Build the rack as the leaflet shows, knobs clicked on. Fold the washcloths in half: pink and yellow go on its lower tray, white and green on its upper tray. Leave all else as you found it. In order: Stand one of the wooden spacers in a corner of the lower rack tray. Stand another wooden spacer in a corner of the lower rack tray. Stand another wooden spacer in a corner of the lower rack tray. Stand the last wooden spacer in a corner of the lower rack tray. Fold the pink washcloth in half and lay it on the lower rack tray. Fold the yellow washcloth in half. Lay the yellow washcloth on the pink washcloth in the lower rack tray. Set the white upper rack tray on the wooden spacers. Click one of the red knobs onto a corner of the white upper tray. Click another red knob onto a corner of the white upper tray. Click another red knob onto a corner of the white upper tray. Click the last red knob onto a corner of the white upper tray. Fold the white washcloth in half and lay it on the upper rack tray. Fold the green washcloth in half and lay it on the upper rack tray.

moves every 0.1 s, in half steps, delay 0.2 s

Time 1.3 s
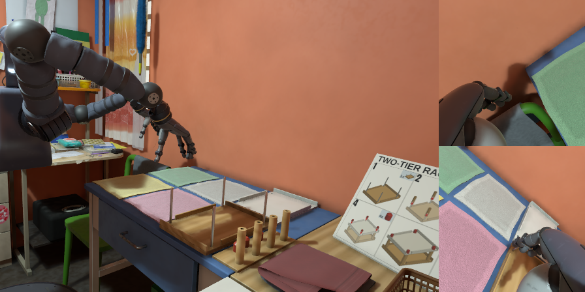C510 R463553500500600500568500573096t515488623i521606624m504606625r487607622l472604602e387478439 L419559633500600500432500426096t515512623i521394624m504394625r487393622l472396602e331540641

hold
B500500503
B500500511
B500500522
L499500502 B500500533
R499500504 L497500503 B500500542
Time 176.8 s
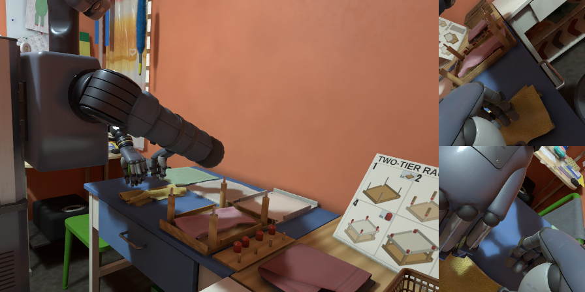C510 R442590561502600497428504570028t515525624i521568626m504568625r488569622l472571609e492542475 L419590541506600493429509570027t515474624i521432625m504432625r487431622l473429609e325526575

R504526493 L507526494497498497500
R503524495 L505524497
R501520498 L504520499
R500516500500498500500 L501514498
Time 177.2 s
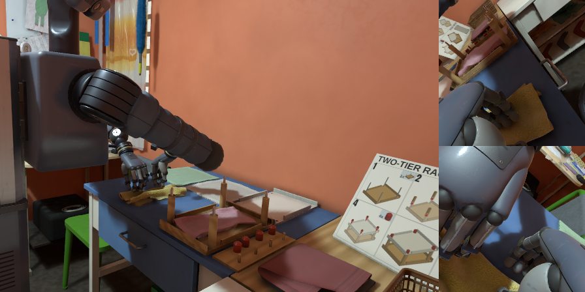C510 R444596559504600495428506569028t515525624i521568626m504568625r488569622l472571609e492544474 L421596539510599491428513568027t515474624i521432625m504432625r487431622l473429609e326529574

R500508500 L499508498
R500502500 L500504500
hold
hold
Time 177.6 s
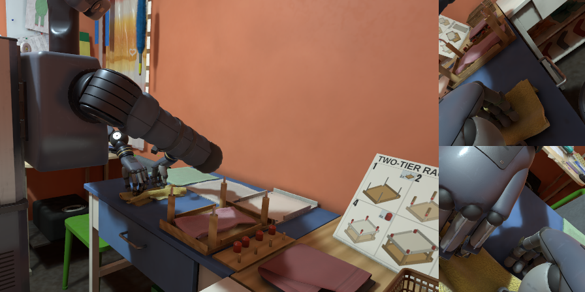C510 R444599559504600495427506568028t515525624i521568626m504568625r488569622l472571609e491546473 L421599539510599491428513568027t515474624i521432625m504432625r487431622l473429609e327530574

hold
R500502500 L500502500
L500504500
R499502498 L501506498
R499502498 L501506498
R500504500 L500506500
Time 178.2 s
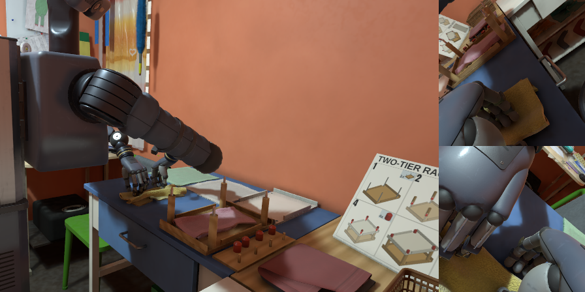C510 R444599559504600496427506568028t515525624i521568626m504568625r488569622l472571609e491546473 L422600539510599491428513568027t515474624i521432625m504432625r487431622l473429609e327531574

R500504500 L500506500
L500506500i500499500
R502504499
R502506499
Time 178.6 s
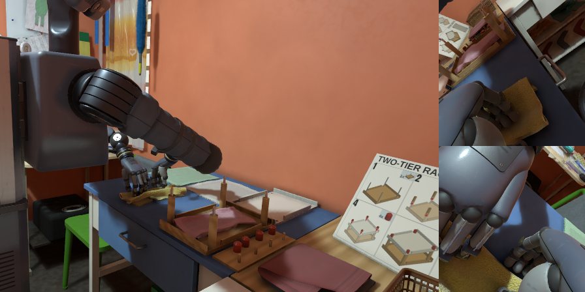C510 R444600559504600496427506568028t515525624i521568626m504568625r488569622l472571609e491546473 L422600539510599491428513568027t515474624i521432625m504432625r487431622l473429609e328531574

R502508499 Lt500501500m500499500
R502508499t501500501
Rt501503501i500495500m500497501r500496500l500496500 Lt500497500i500503500m500504500r500504500l500504500
Rt500504501i500494500m500496501r500495500l500495500 L501506498i500504500r500505500
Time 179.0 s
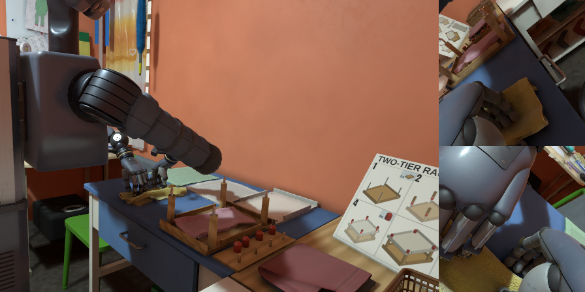C510 R444601559504600496427506568028t515526624i521568626m504568625r488569622l472571609e491547473 L422600539510599491428513568027t515474624i521432625m504432625r487431622l473429609e328531574

R502506499t500505500i500494500m500495500r500495500l500495500 Lm500505500r500505500l500505500
R503506497t500507500i500494500m500494500r500495500l500495500 L501508498t500495500i500505500m500505500r500505500l500505500
Rt500508500i500494500m500494500r500495500l500495500 Lt500494500i500505500m500505500r500505500l500505500
Ri500494500m500494500r500495500l500495500 L501506498i500505500m500506500r500505500l500506500
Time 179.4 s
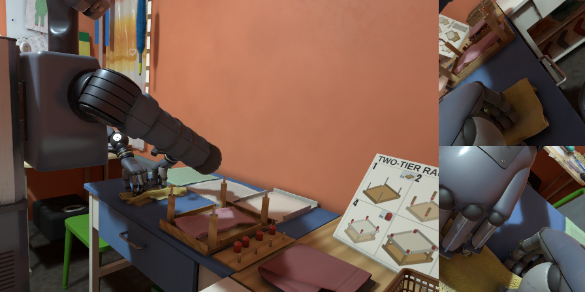C510 R444601558504600496427506568021t515527625i521563626m504564626r488564622l472566609e491547473 L422600539510599491428513568026t515475625i521434625m504435625r487436622l473433609e328531574

R502508499t500503499i500493499m500494499r500495500l500495500 Lt500491499i500506499m500506499r500506500l500506500
R504508499i500492499m500493499r500495500l500495500 L502506499t500493499i500506499m500506499r500505500l500506500
R503506497i500492499m500493499r500495500l500495500 L500506500t500493500i500506500m500506500r500506500l500506500
Ri500494499m500494499r500495500l501494500 L500506500t500494500m500506500r500506500l500506500
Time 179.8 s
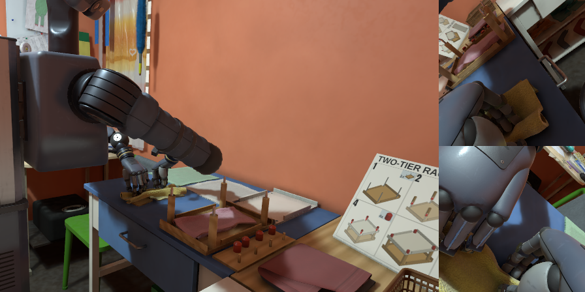C510 R444600558504600496427506568014t515530626i521558626m504559626r488559622l472561609e491547473 L423600538510599491428513568018t515472625i521439626m504439626r487441622l473439610e328532574

R501506498i500494499m500495500r500494500l501494500 L500506500t500498499i500507499m500501499r500506500l500506500
Rm500495500r500494500l500494500 Lt500493499i500504499m500503499r500503499l500502500
Rt500503499i499498499m500499499l500496500 Lt502477493i499512496m501507497
Rt501519494i498490496m501495497 Lt504462485i498519492m501511496
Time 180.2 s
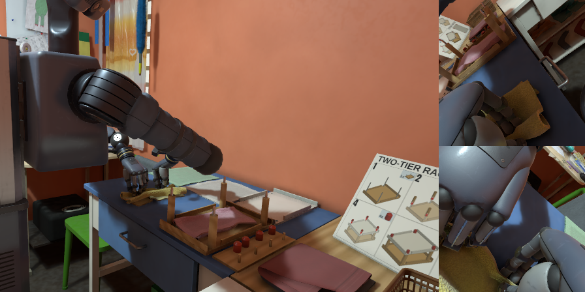C510 R445600558504600496427506568005t515531625i521551626m504552626r488552622l472553609e492547472 L423600538510599491428514568014t515471626i521442626m504442626r487449622l472448610e329532575

Rt504534486i498483492m501492495 Lt506455476i498525488m501513494
Rt506543478i498476488m501488494r500499500 Lt507461478r500501500l500501500
hold
Rt506541478 Li499522489m501512494r501502500
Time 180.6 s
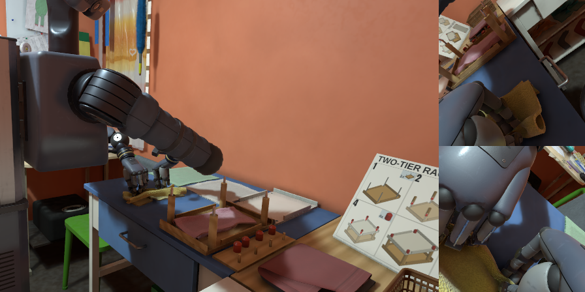C510 R445600558504600496427506568002t515533624i520550626m504550625r488548622l472549609e492547472 L423600538510599491428514568001t513462624i520445625m504446625r487449621l472448610e329532575

Ri498475487m501487493 Li498523489r501503500
R502504499t506541478 Ll500501500
R503496497500502500500 L499498496501500504500i498523489
R503484497501504502500i497475487 L500486494503502505500
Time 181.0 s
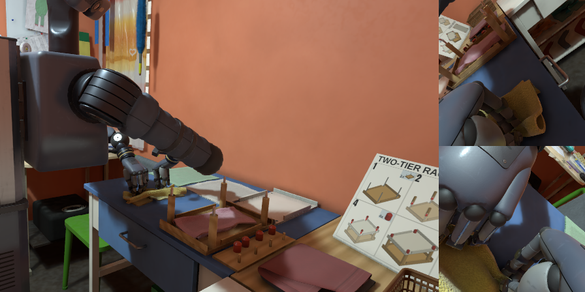C510 R445600558504600496427506568000t515535624i521550626m504550625r488547622l472549609e492547472 L423600538510599491428514568001t514461623i522445625m505446625r487450622l472449610e329532575

R507464494503506503500t506541477 L506468490506508509500t506462478
R510446491505508505500 L512448489509510510500
R512440491505508503500 L513440488509508510500
R513440488503506503500 L513440486508506508500
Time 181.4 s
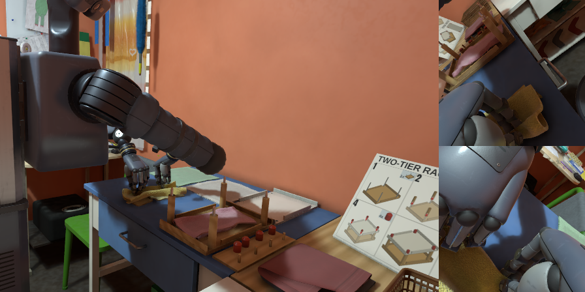C510 R446595557502600497430504571000t515535624i522550626m505550626r488547622l472549609e494546471 L424595537505600494430508571001t514461624i522446625m505446625r487450623l472450610e331531576

R513440486 L514442484505504505500
R515440486502500501500 L517442485503500503500
R514444484 L518442483
R514444484 L518442483
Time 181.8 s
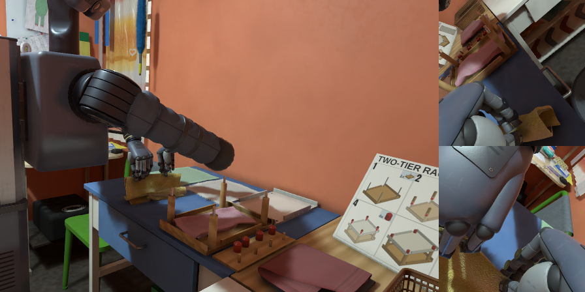C510 R449581554500600500432500574000t515535624i522550626m505550626r488547622l472549609e499542467 L427582534500600499432501573001t515461624i522446625m505446625r487450623l472450610e337529578

R514444484498498501500 L518444481
R516444483e521466492 L518444483500498500500
R518446481500498500500 L520446480
R522446480 L521448478e540480512
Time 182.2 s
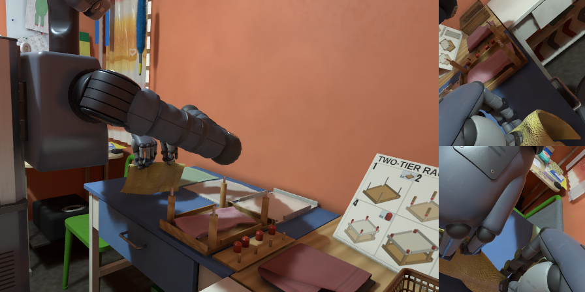C510 R452570551500600500432500573000t515535624i522550626m505550626r488547622l472549609e504537465 L430571531500600500432500573001t515461624i522446625m505446625r487450623l472450610e343527581

R525448477500498500500 L526448474500498500500
R528450472 L528450472
R530454472 L532454471
R529458470498498501500 L534458471
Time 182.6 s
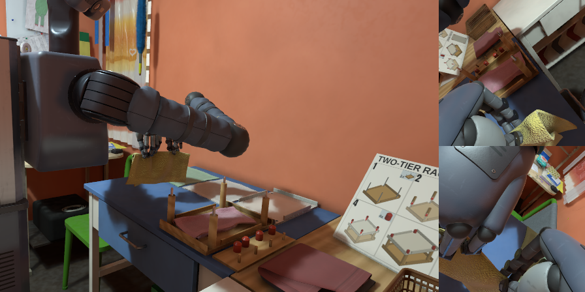C510 R457559547500600500431500572000t515535624i522550626m505550626r488547622l472549609e508530462 L435559526500600500430500572001t514461624i522446625m505446625r487450623l472450610e352524583

R531458469 L533458469500498500500
R531458469 L531458467
R528462472 L529462470
R523468477500498500500 L524468475
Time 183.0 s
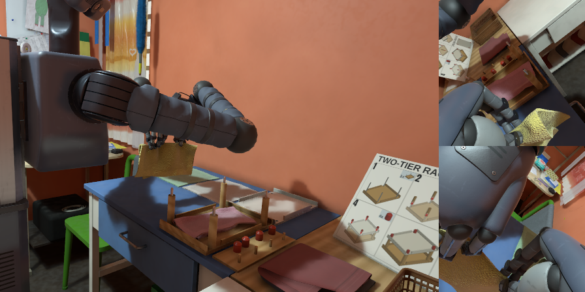C510 R464547539500600500430500572000t515535624i522550626m505550626r488547622l472549609e513526456 L443548519500600500430500571001t514461624i522446625m505446625r487450623l472450610e366521584

R516478483 L516478483
R510486491 L510488491
R503494497 L503494497
hold
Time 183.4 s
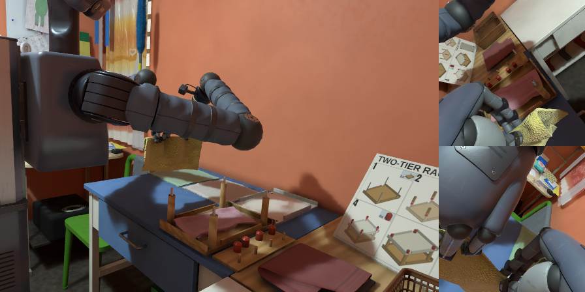C510 R469541535500600500430500571000t515535624i522550626m505550626r488547622l472549609e515523452 L448542514500600500430500571001t514461624i522446625m505446625r487450623l472450610e376517584

L500500500
hold
hold
hold
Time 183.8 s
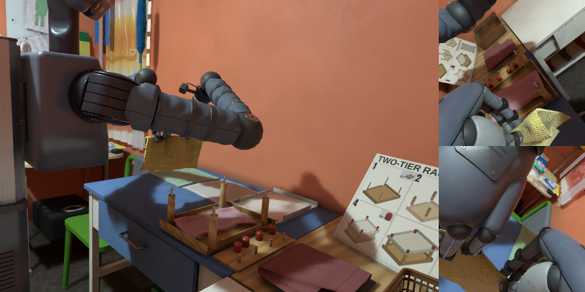C510 R469541535500600500430500571000t515535624i522550626m505550626r488547622l472549609e515523452 L448541514500600500430500571001t514461624i522446625m505446625r487450623l472450610e377517583

hold
hold
hold
hold
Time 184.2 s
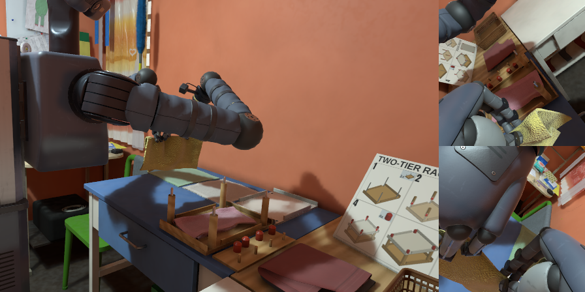C510 R469541535500600500430500571000t515535624i522550626m505550626r488547622l472549609e515523452 L448541514500600500430500571001t514461624i522446625m505446625r487450623l472450610e377517583

hold
hold
hold
hold
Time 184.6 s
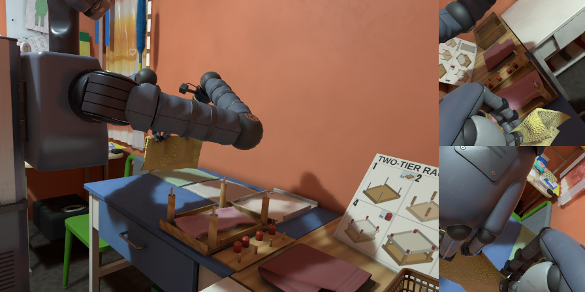C510 R469541535500600500430500571000t515535624i522550626m505550626r488547622l472549609e515523452 L448541514500600500430500571001t514461624i522446625m505446625r487450623l472450610e377517583

hold
hold
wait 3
R507496494 L505496495
R515490486 L513490486
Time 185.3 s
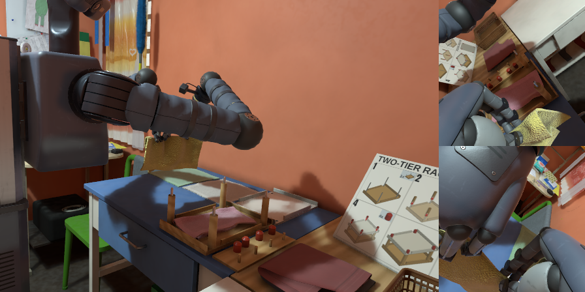C510 R469541535500600500430500571000t515535624i522550626m505550626r488547622l472549609e515523452 L448541514500600500430500571001t514461624i522446625m505446625r487450623l472450610e377517583

R526482474 L528482474
R538476463 L540476463
R545474459 L545474459
R545476457 L545476459500498500500
